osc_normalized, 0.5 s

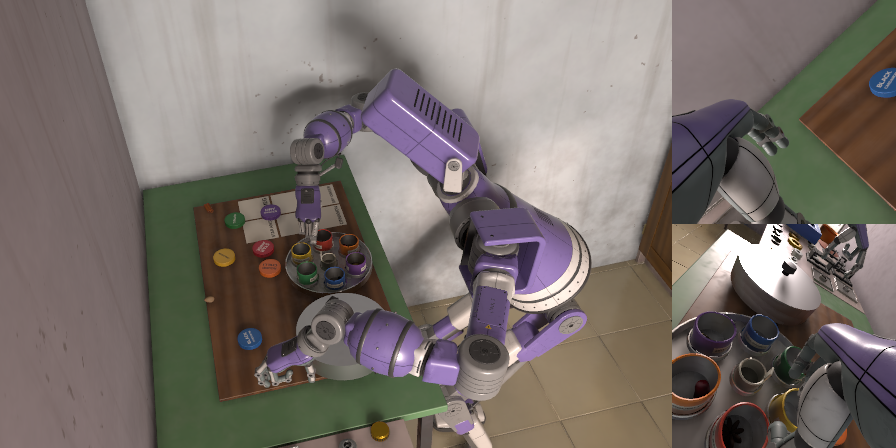R 429 -165 87, 0 0 -100, 23 97 0, 32, tips 15 14 109, 16 80 109, 7 44 74, -10 40 66. L 559 301 116, 0 0 -100, -99 17 0, 79, tips 15 1 125, 24 -93 126, 6 -94 126, -10 -40 66. Base. Camera 572 1262 1396, -10 -74 -67, -98 18 -5

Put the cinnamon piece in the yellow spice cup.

[0.488, -0.469, 0.009, 0.009, 0.004, -0.564, 0.33, 0.000, 0.000, 0.000, 0.000, 0.000, 0.000, 0.000, 0.000, 0.000, 0.000, 0.000, 0.000, 0.000, 0.000, 0.000, 0.000, 0.000, 0.000, -0.65, 0.000, 0.000, 0.000, 0.000, 0.000, 0.000, 0.000, 0.000, 0.000, 0.000, 0.000, 0.000, 0.000, 0.000, 0.000]
